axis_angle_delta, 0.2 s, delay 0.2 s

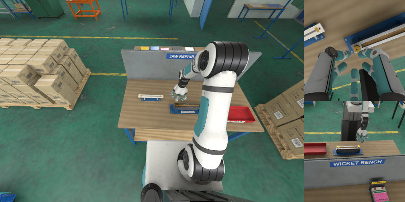R 568 -20 190, -1 0 -100, -97 -23 1, 41, tips 0 -29 146, 27 -9 146, 17 23 147, -17 23 146, -27 -9 146. Base. Camera 14 189 944, 56 1 -83, 3 -100 0

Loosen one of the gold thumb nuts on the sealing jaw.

position: -0.2 -0.2 -1.1; rotation: -0.06 -0.68 -0.73 0.7; gripper: 4.2; thumb: 0.0 0.0 0.0; index: 0.0 0.0 0.0; middle: 0.1 0.1 0.0; ring: 0.0 0.0 0.0; little: 0.0 0.0 0.0
base: 0.0 0.0 0.0
